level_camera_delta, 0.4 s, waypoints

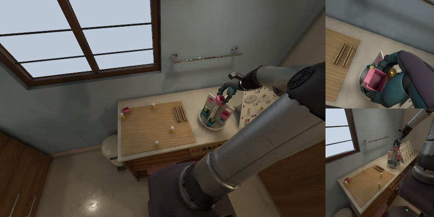R 322 538 483, -25 95 -21, -3 21 98, 42, tips 15 19 124, 24 76 125, 7 76 125, -10 42 56, -22 42 51. Base. Head -11 52. Camera 852, 0 79 62, 100 0 0

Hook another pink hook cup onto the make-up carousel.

R614539548492563494485t501510498i499495499m499495499r500500500l500500500 B500500500 E501500
